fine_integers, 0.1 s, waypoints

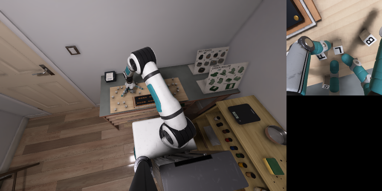R 588 203 878, 0 0 -100, 98 21 0, 30, tips 0 -23 147, 113 -37 129, 13 18 146, -13 18 146, -113 -37 129. Base. Head -10 60. Camera 9 177 1747, 49 -9 -87, -17 -98 0
58825,20313,87757,19712,24459,-58,2956,0,-2320,14665,11325,-3677,12879,1299,1844,14619,-1300,1845,14619,-11324,-3679,12879,0,0,0,-1750,10463

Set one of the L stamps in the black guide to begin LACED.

58929,20904,87557,19749,24419,-57,2993,0,-2335,14653,11380,-3666,12814,1311,1876,14633,-1313,1877,14633,-11280,-3626,12870,-23,34,-1,-1770,10465
